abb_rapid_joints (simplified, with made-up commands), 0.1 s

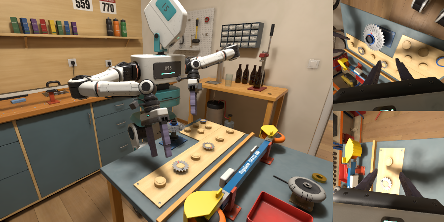R joints 80 61 -80 110 -118 78 -47, 549 -316 89, 46 -8 -88, -88 -14 -45, 80. L joints 111 26 -102 128 -103 65 -32, 393 -5 137, 38 -28 -88, -56 69 -46, 52. Torso joints 362. Base. Camera 1025 -619 481, -77 53 -36, 57 82 0
T_ROB_R: MoveAbsJ [80.3,61.4,-80.2,109.7,-117.7,77.9,-47.0], v10, fine, tool0;
T_ROB_R: g_MoveTo 80.5;
T_ROB_L: MoveAbsJ [111.3,26.0,-101.9,128.1,-103.4,65.3,-31.9], v10, fine, tool0;
T_ROB_L: g_MoveTo 52.4;
Set_torso [362.4];
Set_base [0.0,0.0,0.0];

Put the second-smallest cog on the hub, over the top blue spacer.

T_ROB_R: MoveAbsJ [82.8,48.3,-81.1,91.9,-105.2,84.2,-54.5], v800, fine, tool0;
T_ROB_L: MoveAbsJ [114.3,34.1,-105.0,132.7,-102.7,67.0,-36.8], v400, fine, tool0;
Set_torso [360.2];
